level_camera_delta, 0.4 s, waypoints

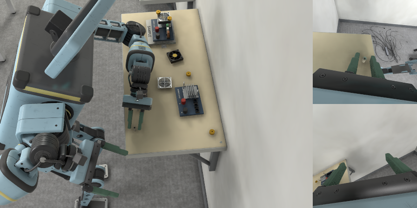R -129 930 421, 86 51 -9, -18 13 -98, 110. L -120 1246 766, -14 63 -77, -98 0 18, 30. Base. Camera 1272, -2 82 57, 100 3 0

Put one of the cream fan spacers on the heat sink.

R499500500500500500500 L500500500500500500473 B500500500
